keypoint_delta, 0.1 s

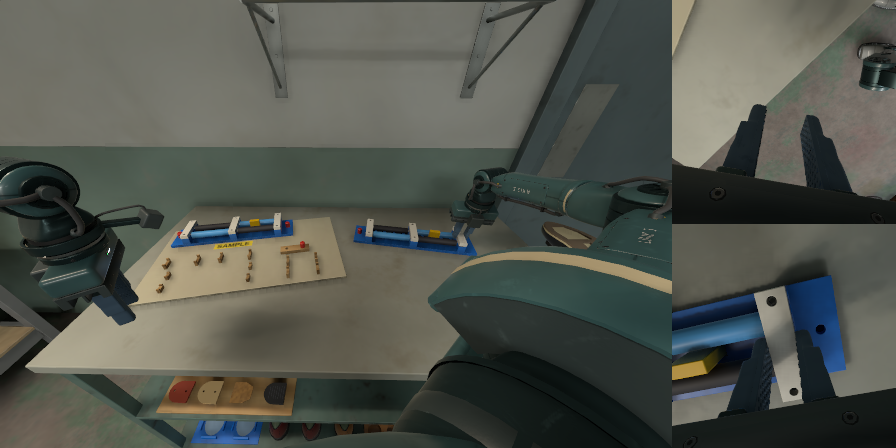R 402 436 577, 3 98 20, 98 1 -18, 21. L -338 314 223, -1 100 0, 51 0 -86, 30. Base. Head -40 34. Camera 1284, 0 56 83, 100 0 0

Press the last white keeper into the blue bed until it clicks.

R499497500520500496480500504 L500500500 B500500500 E500500
